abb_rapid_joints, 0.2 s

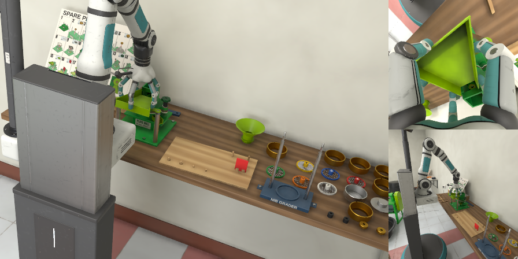R joints -1 4 133 0 43 1, 431 5 180, 0 0 -100, 100 -1 0, 116, tips 0 -72 146, 63 -20 147, 38 50 147, -39 51 147, -64 -19 147. Torso joints 703. Base. Camera -1106 -655 1119, 82 22 -53, 34 -93 13
MoveAbsJ [-0.6,4.1,132.6,0.2,43.2,1.0], vmax, fine, tool0;
g_MoveTo 116.1;
Set_thumb [0.0,-71.6,146.4];
Set_index [63.2,-19.8,146.6];
Set_middle [38.1,49.9,146.9];
Set_ring [-38.7,50.6,146.8];
Set_little [-63.8,-19.4,146.7];
Set_torso [703.3];
Set_base [0.0,0.0,0.0];

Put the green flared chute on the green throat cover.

MoveAbsJ [-0.7,4.1,132.8,0.2,43.1,1.1], vmax, fine, tool0;
g_MoveTo 101.1;
Set_thumb [0.0,-55.1,146.7];
Set_index [40.2,-23.5,145.6];
Set_middle [18.8,42.8,144.9];
Set_ring [-18.7,43.5,144.8];
Set_little [-41.3,-23.4,145.6];
Set_base [-0.2,-0.2,0.0];
